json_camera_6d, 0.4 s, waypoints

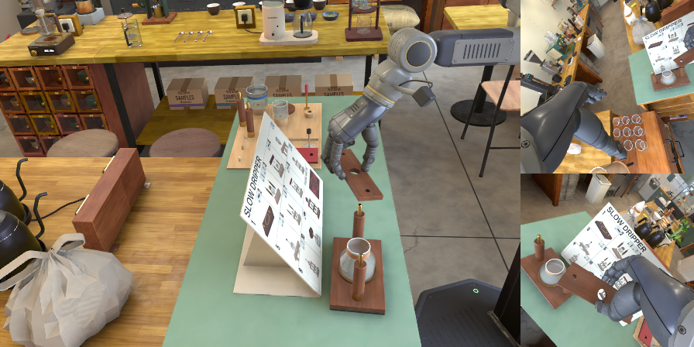R 177 -10 847, 12 82 56, -97 22 -11, 34, tips 16 22 124, 23 71 125, 7 71 125, -10 43 56, -22 42 50. L 403 -49 455, 8 80 60, 97 -21 14, 96, tips 15 12 123, 21 -106 124, 4 -106 125, -13 -107 122, -28 -104 102. Base. Camera 1613, -8 -80 -60
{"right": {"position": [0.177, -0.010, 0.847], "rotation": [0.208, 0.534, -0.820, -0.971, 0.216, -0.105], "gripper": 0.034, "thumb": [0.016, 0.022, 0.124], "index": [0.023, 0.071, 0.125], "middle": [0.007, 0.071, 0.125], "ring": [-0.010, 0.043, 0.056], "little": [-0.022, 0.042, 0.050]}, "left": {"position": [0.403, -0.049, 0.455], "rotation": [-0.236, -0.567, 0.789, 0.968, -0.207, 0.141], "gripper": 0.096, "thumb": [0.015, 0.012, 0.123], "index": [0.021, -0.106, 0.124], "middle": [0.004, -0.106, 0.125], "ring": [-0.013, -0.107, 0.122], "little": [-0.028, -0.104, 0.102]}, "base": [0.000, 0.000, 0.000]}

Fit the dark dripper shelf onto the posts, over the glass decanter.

{"right": {"position": [0.173, 0.055, 0.763], "rotation": [-0.113, 0.599, -0.793, -0.979, 0.071, 0.193], "gripper": 0.019, "thumb": [0.020, 0.055, 0.113], "index": [0.022, 0.056, 0.122], "middle": [0.006, 0.057, 0.120], "ring": [-0.010, 0.043, 0.056], "little": [-0.021, 0.042, 0.050]}, "left": {"position": [0.403, -0.048, 0.455], "rotation": [-0.236, -0.567, 0.789, 0.968, -0.206, 0.142], "gripper": 0.096, "thumb": [0.015, 0.012, 0.123], "index": [0.021, -0.106, 0.124], "middle": [0.004, -0.106, 0.125], "ring": [-0.013, -0.107, 0.122], "little": [-0.028, -0.104, 0.102]}, "base": [0.000, 0.000, 0.000]}
